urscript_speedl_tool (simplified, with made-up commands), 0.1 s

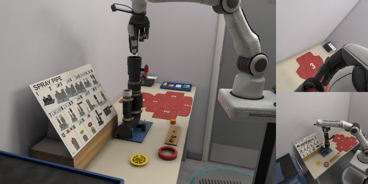R -19 148 1131, 0 100 6, -4 -6 100, 23, tips 21 44 177, 33 89 178, 9 88 178, -14 57 94, -30 55 84. Base. Camera 586, 0 32 95, 100 -1 0

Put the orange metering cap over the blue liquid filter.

speedl(in_tool([-0.062, 0.007, -0.078, 0.00, 0.00, 0.00]), a=5)
rq_move(199)
set_thumb([0.002, -0.053, 0.000])
set_index([-0.004, 0.055, 0.003])
set_middle([0.000, 0.062, 0.001])
set_ring([0.000, 0.000, 0.000])
set_little([0.000, 0.000, 0.000])
set_base([0.000, 0.000, 0.00])
